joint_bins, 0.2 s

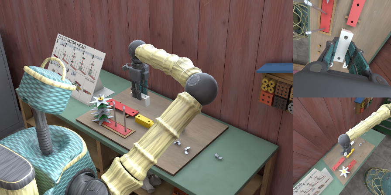R joints 130 22 70 100 -54 -82 -16, 658 55 193, 0 0 -100, 100 -9 0, 30. Torso joints 473. Camera -588 -949 1194, 67 52 -54, 60 -80 -3

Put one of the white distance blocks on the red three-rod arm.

137 125 136 131 138 123 136 43 128
